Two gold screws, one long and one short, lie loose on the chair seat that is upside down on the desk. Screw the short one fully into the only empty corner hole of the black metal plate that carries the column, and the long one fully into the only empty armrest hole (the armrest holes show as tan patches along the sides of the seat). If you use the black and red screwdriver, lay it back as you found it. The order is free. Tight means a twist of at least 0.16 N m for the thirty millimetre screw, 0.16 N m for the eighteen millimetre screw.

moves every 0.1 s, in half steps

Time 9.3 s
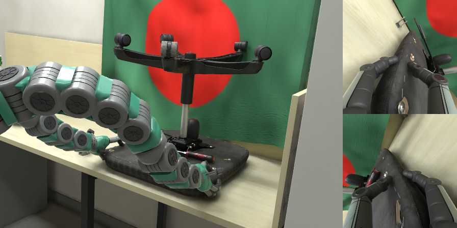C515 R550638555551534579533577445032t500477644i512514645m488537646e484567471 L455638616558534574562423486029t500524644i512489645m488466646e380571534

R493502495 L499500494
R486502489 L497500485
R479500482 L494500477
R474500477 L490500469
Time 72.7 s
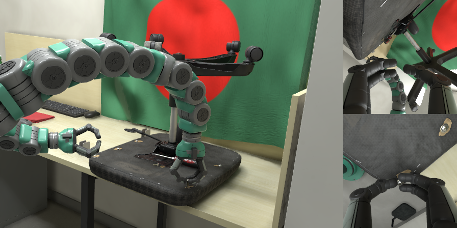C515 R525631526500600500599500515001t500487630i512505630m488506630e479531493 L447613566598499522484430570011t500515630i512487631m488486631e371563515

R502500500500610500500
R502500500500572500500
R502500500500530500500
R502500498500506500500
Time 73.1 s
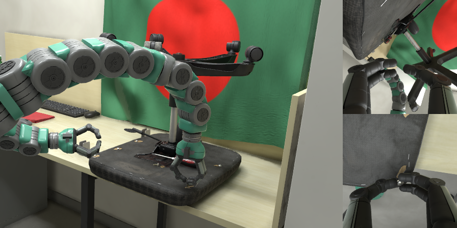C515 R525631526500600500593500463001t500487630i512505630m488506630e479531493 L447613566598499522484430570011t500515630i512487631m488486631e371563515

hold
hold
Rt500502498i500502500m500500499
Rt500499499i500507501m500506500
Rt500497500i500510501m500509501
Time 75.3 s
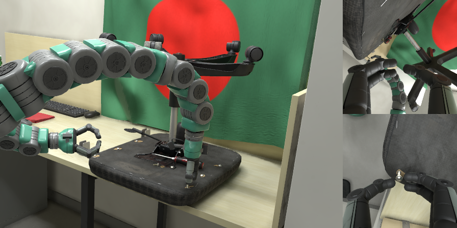C515 R527630526500600501506499600016t500483630i512516631m488515631e480531493 L447613566598499522484430570011t500515630i512487631m488486631e371563515

R499500506498382500500
R497500506498382500500
R495500505500380500500
R495500503500380500500
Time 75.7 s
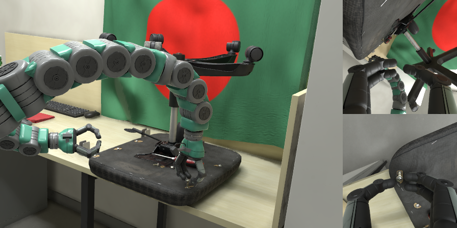C515 R526630527500600500430500571016t500483630i512516631m488515631e480531494 L447613566598499522484430570011t500515630i512487631m488486631e371563515

R495498503500380500500
R493500503500380500500
R494500501500382500500
R494500499500390500500
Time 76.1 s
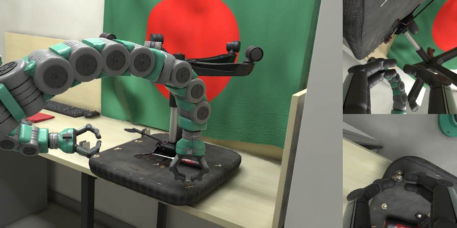C515 R525630527500600500400500496016t500483630i512516631m488515631e479530494 L447613566598499522484430570011t500515630i512487631m488486631e371563515

R498500498500428500500
R500500500500470500500
R500500500
hold
Rt500504500i500497500m500497500
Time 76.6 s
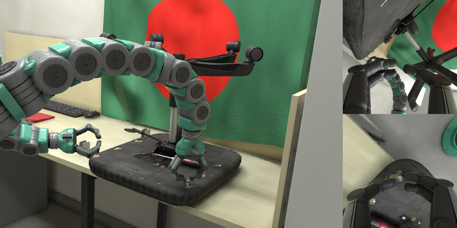C515 R524630527500600500404500474016t500483630i512516631m488515631e479530494 L447613566598499522484430570011t500515630i512487631m488486631e371563515

R500500500500500500500t500506500i500495500m500495500
Ri500495500m500495500
Rt500504500i500495500m500495500
Rt500498500i500498500m500495500
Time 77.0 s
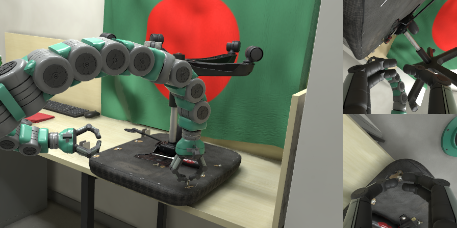C515 R524630527500600500404500473007t500488630i512512631m488511631e479530494 L447613566598499522484430570011t500515630i512487631m488486631e371563515

R500502500i500500499m500495500
Rt500500499i500499499m500500499
Rt500504497i500496498m500499498
Rt500505498
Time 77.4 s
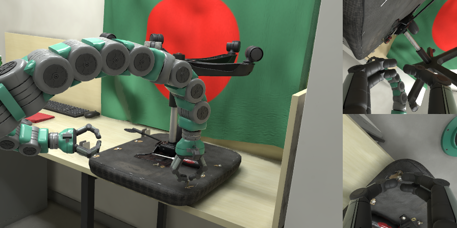C515 R524630527500600500404500474005t500487629i512511630m488507630e479530494 L447613566598499522484430570011t500515630i512487631m488486631e371563515

Rt500503499
R500502500500506500500
R502502500500542500500
R504502501500580500500
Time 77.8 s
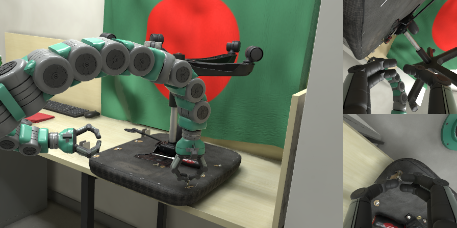C515 R525629527500600500400500492002t500489628i512509630m488507629e479530494 L447613566598499522484430570011t500515630i512487631m488486631e371563515

R506502501500602500500
R506502499500608500500
R506502499500610500500
R506502499500610500500
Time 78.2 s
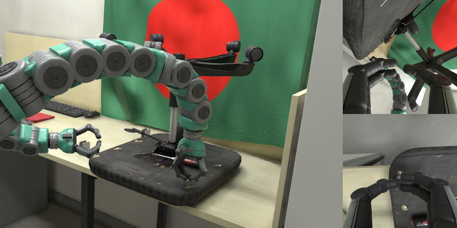C515 R526629527500600500421500562002t500489628i512509629m488507629e480531494 L447613566598499522484430570011t500515630i512487631m488486631e371563515

R505502497500608500500
R505504497502608500500
R505504497502608500500
R503502496500608500500
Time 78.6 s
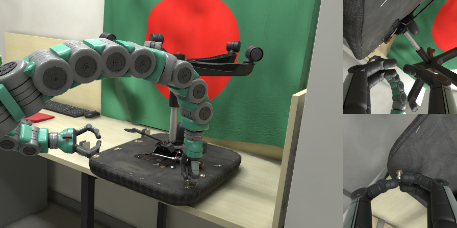C515 R526630526500600501485499599002t500489628i512509629m488507629e480531493 L447613566598499522484430570011t500515630i512487631m488486631e371563515

R503502494500608500500
R501504494500602500500
R501504496500568500500
hold
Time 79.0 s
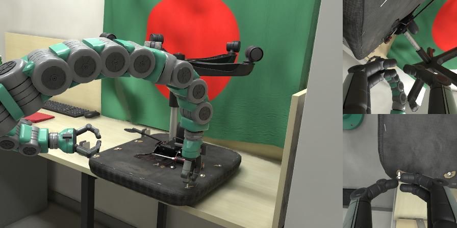C515 R526630525500600500539499592002t500489628i512509630m488507629e480531493 L447613566598499522484430570011t500515630i512487631m488486631e371563515

hold
hold
R500504498500548500500
R501504496500594500500
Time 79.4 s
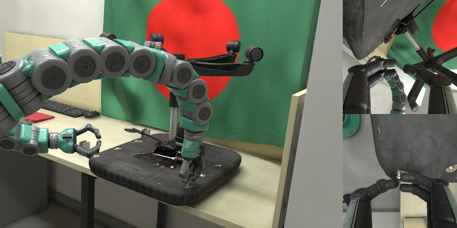C515 R526630525500600500551499586002t500489628i512509630m488507629e480531493 L447613566598499522484430570011t500515630i512487631m488486631e371563515

R499504496500616500500
R497504495500618500500
R497504495500618500500
R496504497500618500500
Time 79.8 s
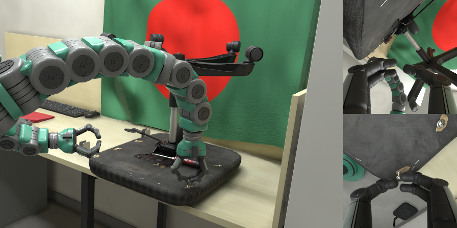C515 R525630524500600500597499522002t500489628i512509630m488507629e479530492 L447613566598499522484430570011t500515630i512487631m488486631e371563515

R494504499500620500500
R494504499500620500500
R496504501502620500500
R495504503502618500500
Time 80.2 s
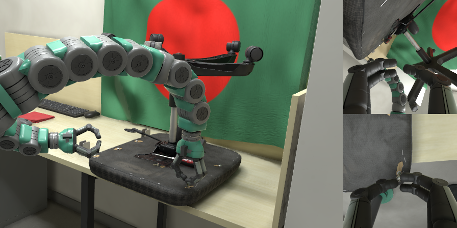C515 R524630525501600501576500435002t500489628i512509630m488507629e478530492 L447613566598499522484430570011t500515630i512487631m488486631e371563515

R495504503500618502500
R497504504500620502500
R499504506500620500500
R499504506500620500500
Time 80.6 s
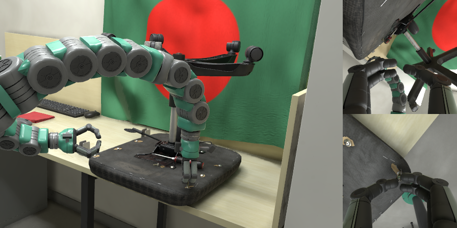C515 R524630526500600500503500400002t500489628i512509630m488507629e478530493 L447613566598499522484430570011t500515630i512487631m488486631e371563515

R501504506500620500500
R501504504500610500500
R501504504500572500500
R502504502500532500500
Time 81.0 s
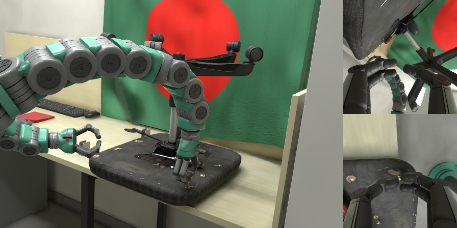C515 R524630526501600500444501417002t500489628i512509630m488507629e477531493 L447613566598499522484430570011t500515630i512487631m488486631e371563515

R500504500
hold
hold
R500508500t500499500i500500501m500502501
R500512500500492502500t500497501i500503501m500506502
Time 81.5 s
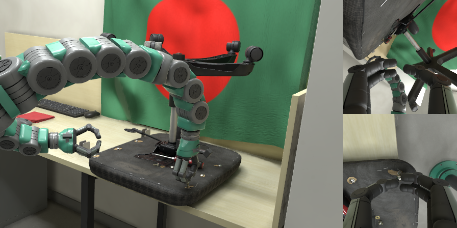C515 R524630526501600500443501418002t500489628i512509629m488507629e477531494 L447613566598499522484430570011t500515630i512487631m488486631e371563515

R498512498500452502500t500494501i500506501m500508501
R499512494500408500500t500494502i500506502m500507501
R499508494500384500500t500495501i500505501
R501500494500380500500t500498501i500502501
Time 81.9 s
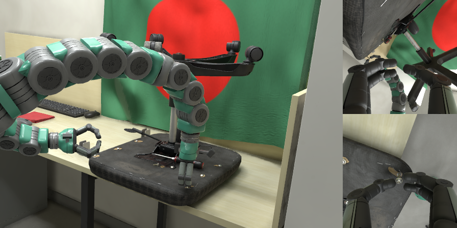C515 R524631526500600500493500400015t500483629i512515630m488515631e478531493 L447613566598499522484430570011t500515630i512487631m488486631e371563515

R503500494500380500500
R503500494500378500500t500501500
R503500496500378500500
R505500497500378500500
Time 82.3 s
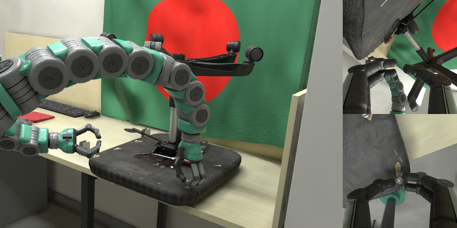C515 R524631525500600500571500429016t500483630i512516631m488515631e479531493 L447613566598499522484430570011t500515630i512487631m488486631e371563515

R507500497500378500500
R506500499500378500500
R506500501500378500500
R506500501500378500500
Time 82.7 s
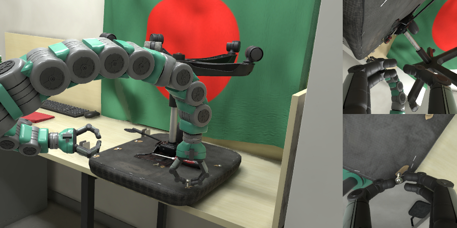C515 R525631524500600500600500497015t500483629i512516631m488515631e480531493 L447613566598499522484430570011t500515630i512487631m488486631e371563515

R506500503500378500500
R506498503500378500500
R505500505500380500500
R503500505500378500500
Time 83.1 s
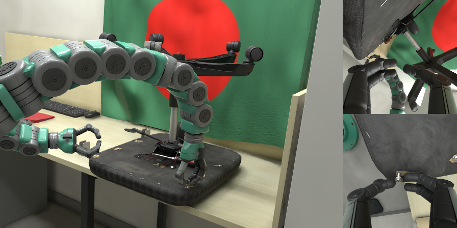C515 R526631525500600500568500574015t500483629i512516631m488515631e480532493 L447613566598499522484430570011t500515630i512487631m488486631e371563515

R501500506500378500500
R499498506500378500500
R499498506500378500500
R497500506500378500500
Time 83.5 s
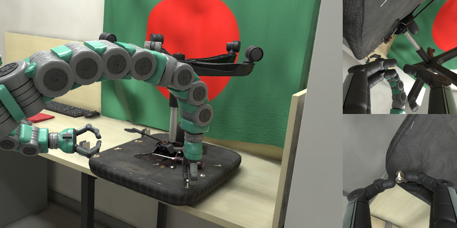C515 R526631526500600500488500599015t500483629i512516631m488515631e480532494 L447613566598499522484430570011t500515630i512487631m488486631e371563515

R495500505500380500500
R495500503500380500500
R495500503500378500500
R496500501500378500500
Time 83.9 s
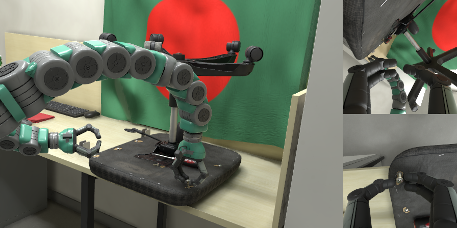C515 R526631527500600500418500557015t500483629i512516631m488515631e480532495 L447613566598499522484430570011t500515630i512487631m488486631e371563515

R494500501500378500500
R494500499500386500500
R496500499500426500500
R500500500500470500500
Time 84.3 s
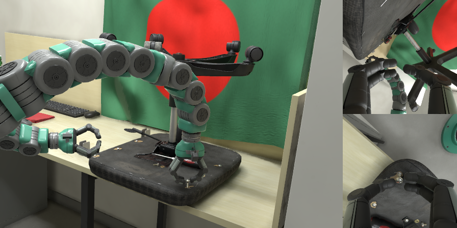C515 R524631527500600500403500476015t500483629i512516631m488515631e479531494 L447613566598499522484430570011t500515630i512487631m488486631e371563515

hold
hold
Rt500503500i500497500m500497500
Rt500505500i500495500m500495500
Ri500495500m500495500
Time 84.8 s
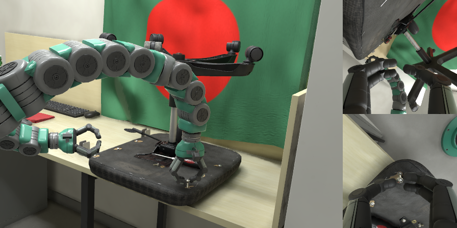C515 R524631527500600500404500473013t500485629i512515631m488514631e479531494 L447613566598499522484430570011t500515630i512487631m488486631e371563515

Rt500504500i500494500m500495500
Rt500498500i500499500m500495500
Ri500500499m500495500
Rt500501499i500498499m500500499
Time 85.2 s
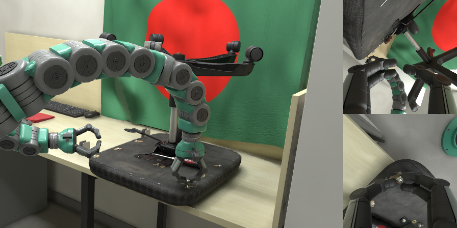C515 R524631527500600500404500474007t500485630i512512631m488507631e479531494 L447613566598499522484430570011t500515630i512487631m488486631e371563515

Rt500506497i500494497m500498498
Rt500510494i500491495m500495496
Rt500507496i500492496m500496498
Ri500492496
Rt500507496i500491495m500498499
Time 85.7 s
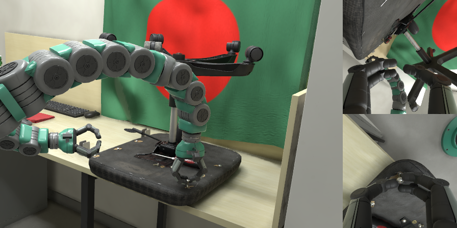C515 R525632527500600500404500474002t500489629i512511631m488503628e479531495 L447613566598499522484430570011t500515630i512487631m488486631e371563515

R500498500500508500500t500508496i500490495m500497499
R502498500500546500500t500510495i500489494m500497498
R504498501500590500500t500510494i500488493m500497498
R504496501500616500500t500510494
